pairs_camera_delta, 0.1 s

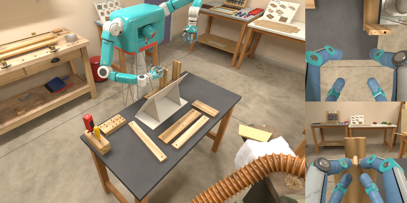R 70 -253 1545, 71 -46 54, 49 87 9, 22, tips 0 -18 123, 18 0 123, 0 17 123, -18 0 123. L 287 -468 1488, -2 76 65, -100 -1 -2, 56, tips 0 35 123, 34 0 123, 0 -34 123, -34 0 123. Base. Camera 1033, 1 -76 -65

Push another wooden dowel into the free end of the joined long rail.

R: position x=+6 y=-5 z=+5 rotation rx=+0.0 ry=-0.4 rz=-0.3 grip=-1 thumb thumb_x=+0 thumb_y=+0 thumb_z=+0 index index_x=+0 index_y=+0 index_z=+0 middle middle_x=+0 middle_y=-1 middle_z=+0 ring ring_x=+0 ring_y=+0 ring_z=+0 | L: grip=-1 thumb thumb_x=+0 thumb_y=+0 thumb_z=+0 index index_x=+0 index_y=+0 index_z=+0 middle middle_x=+0 middle_y=+0 middle_z=+0 ring ring_x=+0 ring_y=+0 ring_z=+0 | base forward=+0 left=+0 turn_left=+0.0
